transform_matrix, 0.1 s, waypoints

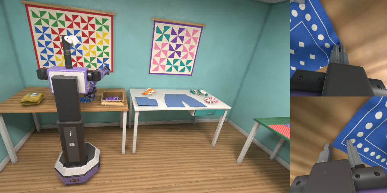R 506 -141 15, -4 4 -100, -68 74 5, 38. L 359 -129 16, 18 1 -98, -70 -70 -13, 2. Base. Camera -1443 -432 881, 89 -22 -39, -20 -98 9
right matrix: -0.737 -0.675 -0.037 0.506 -0.676 0.736 0.037 -0.141 0.002 0.052 -0.999 0.015; gripper: 0.038
left matrix: 0.689 -0.703 0.179 0.359 -0.715 -0.699 0.008 -0.129 0.119 -0.134 -0.984 0.016; gripper: 0.002
base: 0.000 0.000 0.000

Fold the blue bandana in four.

right matrix: -0.736 -0.676 -0.037 0.506 -0.677 0.735 0.037 -0.141 0.002 0.052 -0.999 0.009
left matrix: 0.688 -0.705 0.171 0.360 -0.717 -0.697 0.008 -0.129 0.114 -0.128 -0.985 0.015; gripper: 0.000
